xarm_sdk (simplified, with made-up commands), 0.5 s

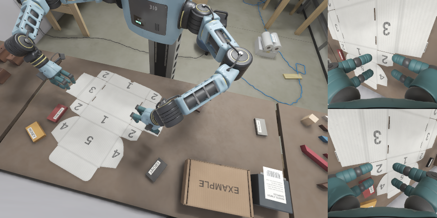R 537 -193 890, 0 50 -87, 0 87 50, 35, tips 19 -25 110, 19 26 111, -19 26 111, -19 -26 111. L 538 195 890, -1 -50 -87, 0 87 -50, 35, tips 19 25 110, 19 -26 111, -19 -26 111, -19 26 111. Base. Camera 728 349 1489, -43 -15 -89, -43 90 6
right.set_servo_cartesian([536.8, -193.3, 890.0, 150.1, -0.2, 179.9])
right.set_gripper_position(266)
right.move_thumb(18.6, -24.9, 110.0)
right.move_index(18.6, 26.2, 111.1)
right.move_middle(-18.6, 26.2, 111.1)
right.move_ring(-18.6, -26.2, 111.1)
left.set_servo_cartesian([537.6, 195.4, 890.2, -150.1, -0.3, 179.6])
left.set_gripper_position(265)
left.move_thumb(18.6, 24.6, 110.0)
left.move_index(18.6, -26.4, 111.0)
left.move_middle(-18.6, -26.4, 111.0)
left.move_ring(-18.6, 26.4, 111.0)
base.move(0.0, 0.0, 0.0)

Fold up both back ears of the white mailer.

right.set_servo_cartesian([579.1, -186.6, 851.4, 145.2, 0.3, 179.6])
right.set_gripper_position(226)
right.move_thumb(18.6, -22.6, 107.9)
right.move_index(18.6, 22.9, 108.4)
right.move_middle(-18.6, 22.9, 108.4)
right.move_ring(-18.6, -22.6, 108.4)
left.set_servo_cartesian([579.8, 185.5, 850.9, -145.2, 0.3, 179.7])
left.set_gripper_position(224)
left.move_thumb(18.6, 22.0, 108.5)
left.move_index(18.6, -22.9, 108.8)
left.move_middle(-18.6, -22.9, 108.8)
left.move_ring(-18.6, 22.9, 108.8)
base.move(0.0, 0.1, 0.0)
